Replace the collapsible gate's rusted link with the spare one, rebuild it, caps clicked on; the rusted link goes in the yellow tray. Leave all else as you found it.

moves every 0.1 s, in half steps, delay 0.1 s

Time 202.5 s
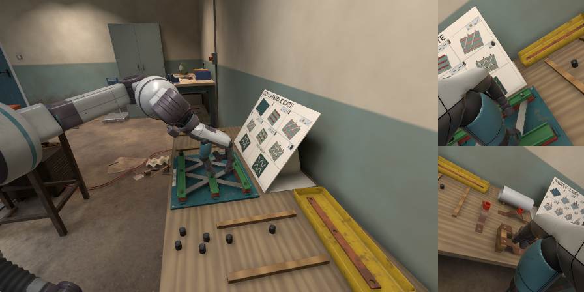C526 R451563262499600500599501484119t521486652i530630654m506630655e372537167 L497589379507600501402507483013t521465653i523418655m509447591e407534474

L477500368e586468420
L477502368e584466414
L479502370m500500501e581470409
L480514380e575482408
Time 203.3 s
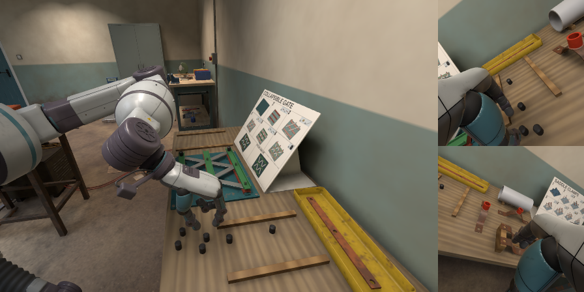C526 R451564262499600500599501484119t521486652i530630654m506630655e372537167 L489597334506600502402507483013t521465653i523418655m508446593e436527442

hold
hold
L500500500
hold
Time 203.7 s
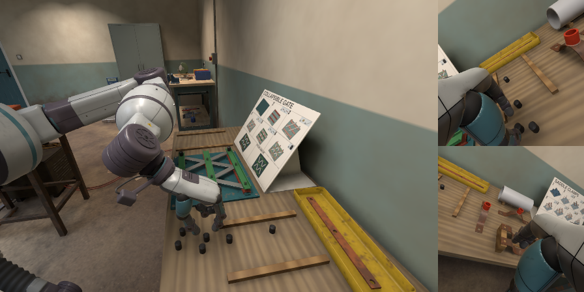C526 R451563262500600500599500484119t521486652i530630654m506630655e372537167 L489597334507600501402507483013t521465653i523418655m508446593e436528442

hold
L502500502
L502502502
hold
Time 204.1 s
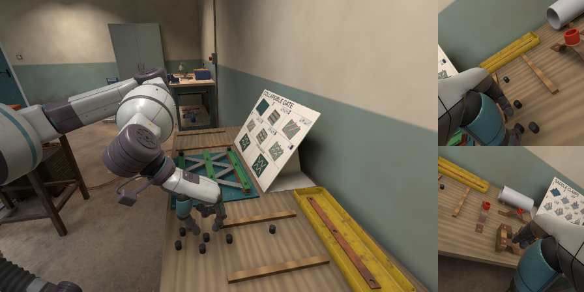C526 R451563262499600500599500484119t521486652i530630654m506630655e372537167 L489598335507600501402507483013t521465653i523418655m508446593e436528442

hold
hold
L498516498t500497500i500503500
L496530499t500496500i500505500
L496526499t500496500
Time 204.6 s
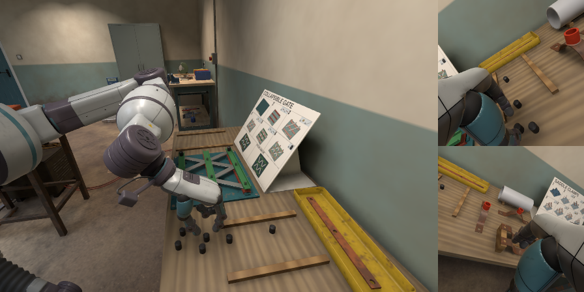C526 R451563262500600500599500484119t521486652i530630654m506630655e372537167 L489600334507600501402507483011t521464653i523419655m508446593e436529441

L500512500t500496500i501505500
Lt500496500i501505500
L500500500i501505500
Lt499496500i500505500
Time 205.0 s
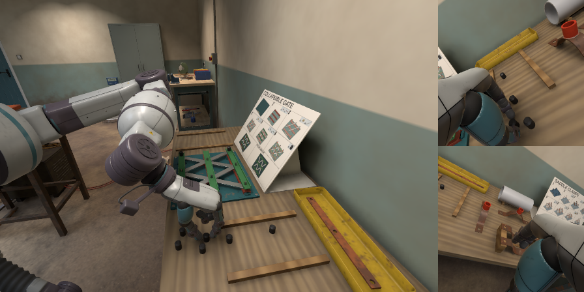C526 R451563262499600500599501484119t521486652i530630654m506630655e372537167 L489602334507600502402507483004t522460653i524425655m508446593e436530441

Lt500498499i500503499m500500499
Lt501493498i501507498m500500497
Lt502489497i502511496m500501496
Lm500500496
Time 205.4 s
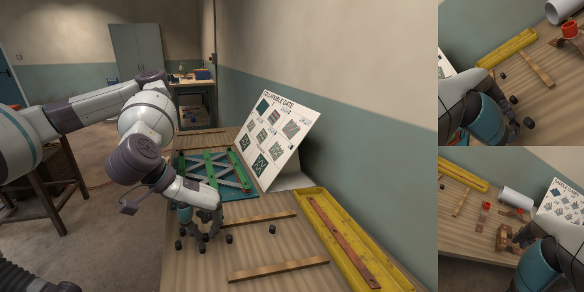C526 R451563262499600500599501484119t521486652i530630654m506630655e372537167 L489602334507600501402507483002t521459653i524427655m508446591e437530441

L500498500t502488497i502511496m500500496
L500486500t501488497m500500496
L499468504m500500496
L499450522m500500496e479484527
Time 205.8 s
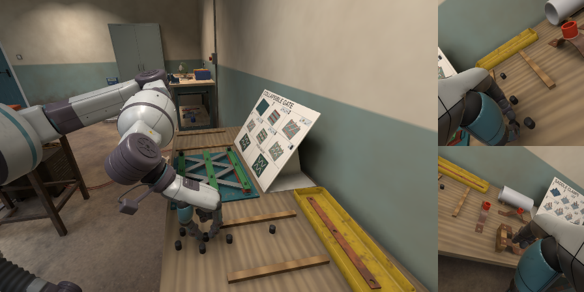C526 R451563262499600500599501484119t521486652i530630654m506630655e372537167 L489600334507600501402507483001t521458653i525428655m508446586e436528442

L498440547e466488545
L496454581t502488497m500500496e443496576
L494476610498500500500e424512597
L496490624e413530604
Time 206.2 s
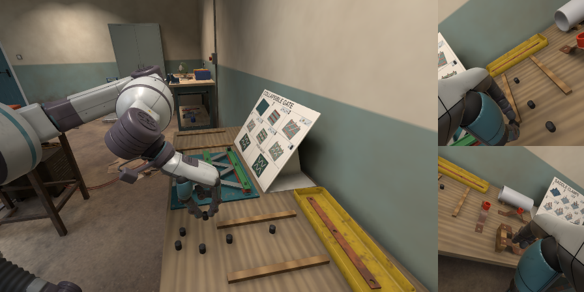C526 R451564261499600500599501484119t521486652i530630654m506630655e372537167 L488590347507600501402507483001t521458653i525428655m508446581e424528457

L496498626500500500500m500499498
L494502624
L494500624
L494500624e399546576
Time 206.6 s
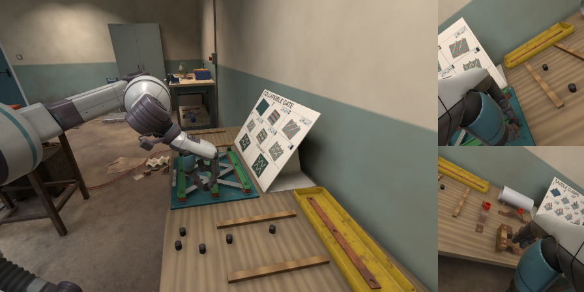C526 R451563262500600500599500484119t521486652i530630654m506630655e372537167 L487589378507600501402507483001t521458653i525428655m508445579e403535477

L494500624t503488496m500499499
L496502626
L496500622
L495500614
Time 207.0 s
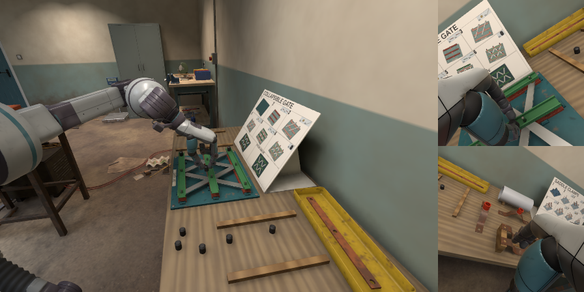C526 R451563262500600500599500484119t521486652i530630654m506630655e372537167 L486589402507600501402507483002t521458653i525427655m508444578e381545489

L495504601
L498506575
L500508546
L501506520
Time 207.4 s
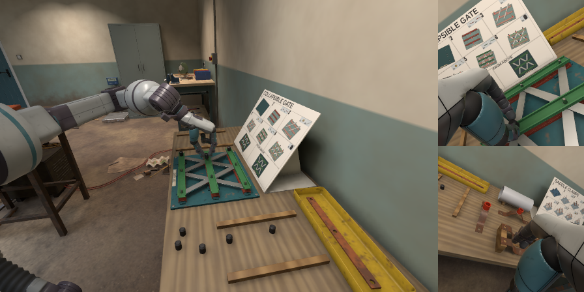C526 R451563262500600500599500484119t521486652i530630654m506630655e372537167 L485590421507600500402507483002t521458653i525427655m508444578e368551494

L501502506502500500500
hold
hold
hold
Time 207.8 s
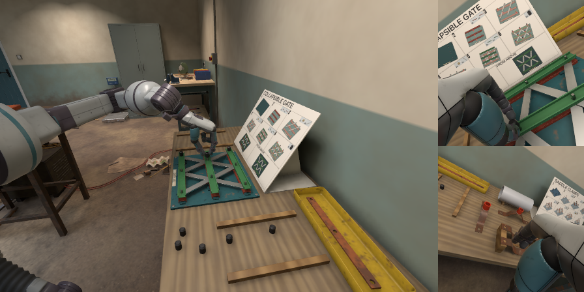C526 R451563262499600500599501484119t521486652i530630654m506630655e372537167 L485591423507600501402507483002t521458653i525427655m508444578e368552494

hold
L498500498
hold
L500498498
Lt504488497
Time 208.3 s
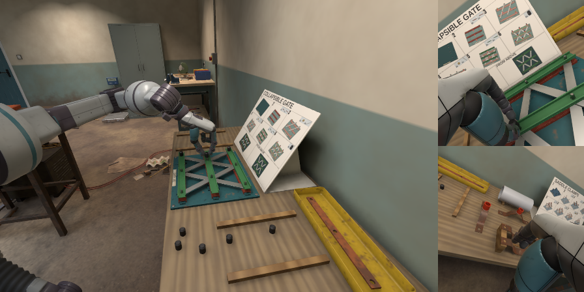C526 R451563262499600500599500484119t521486652i530630654m506630655e372537167 L484590423507600501402507483002t521458653i525427655m508444578e368552494

hold
hold
L500502502
L502508502
